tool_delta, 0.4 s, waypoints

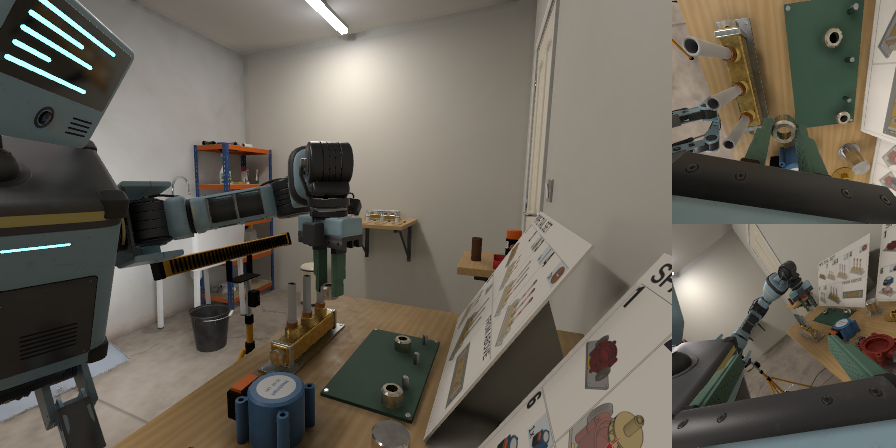R -421 48 241, 65 7 76, 68 39 -62, 110. L -11 178 557, 1 100 -1, 69 -1 -72, 30. Camera 324, 0 13 99, 100 0 0

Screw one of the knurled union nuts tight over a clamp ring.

R501500500500500500500 L444447464501499485491
